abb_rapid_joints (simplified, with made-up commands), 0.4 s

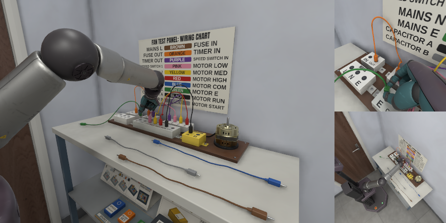R joints 41 52 57 70 1 47 -17, 674 53 91, -17 51 -84, 94 34 2, 0, tips 15 37 124, 16 59 125, 7 45 62, -10 42 56, -22 41 51. Torso joints 535. Base. Camera 107 -543 302, 77 59 -25, 60 -80 0
MoveAbsJ [40.5,52.0,56.7,70.3,0.7,47.2,-17.2], v10, fine, tool0;
g_MoveTo 0.4;
Set_thumb [14.8,36.9,124.0];
Set_index [15.7,59.3,125.1];
Set_middle [6.5,45.4,62.4];
Set_ring [-9.7,42.3,56.2];
Set_little [-21.7,41.4,51.1];
Set_torso [535.2];
Set_base [0.0,0.0,0.0];

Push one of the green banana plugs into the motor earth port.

MoveAbsJ [40.6,52.4,56.6,71.1,0.5,46.1,-17.6], v20, fine, tool0;
g_MoveTo 0.0;
Set_thumb [16.5,49.0,119.9];
Set_index [17.6,47.6,120.6];
Set_middle [6.5,45.4,62.2];
Set_ring [-9.8,42.5,56.0];
Set_little [-21.4,41.4,51.1];
Set_base [0.1,0.0,0.0];
